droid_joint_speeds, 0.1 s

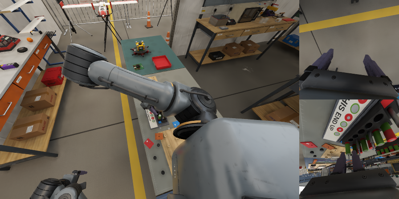R joints 111 4 133 125 40 40 -4, 146 -399 100, -62 31 -72, -43 -90 -2, 22. L joints 28 -8 -29 79 22 -108 8, 534 30 20, 0 0 -100, 0 100 0, 94. Torso joints 444. Base. Head -85 55. Camera 166 -71 717, 5 -57 -82, -100 -8 0

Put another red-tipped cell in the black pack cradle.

[0.25, 0.22, -0.48, -0.07, 0.21, -0.07, -0.66, 0.71, 0.00, 0.00, 0.00, 0.00, 0.00, 0.00, 0.00, 0.00, 0.000, 0.000, 0.000, 0.00, 0.00, 0.00]
